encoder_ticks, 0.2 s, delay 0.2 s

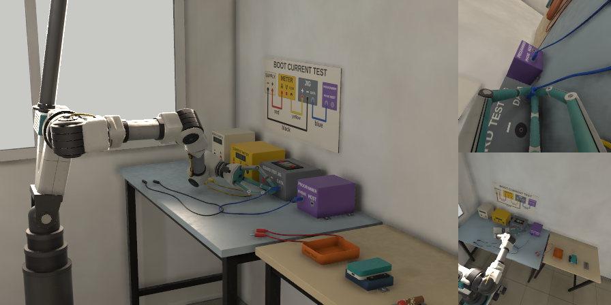R joints 103 -4 -137 74 54 -105 -35, 791 -132 39, 55 -81 -21, -7 20 -98, 2, tips 0 -14 197, 4 2 199, -3 2 199. Torso joints 218. Base. Camera -212 -2165 695, 37 90 -22, 93 -38 0
3217,2002,484,2889,2657,857,1654,2,0,-14,197,4,2,199,-3,2,199,218,0,0,2048

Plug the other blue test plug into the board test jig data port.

3213,1998,482,2870,2655,869,1644,68,0,21,181,-43,-25,165,44,-26,165,218,0,0,2048
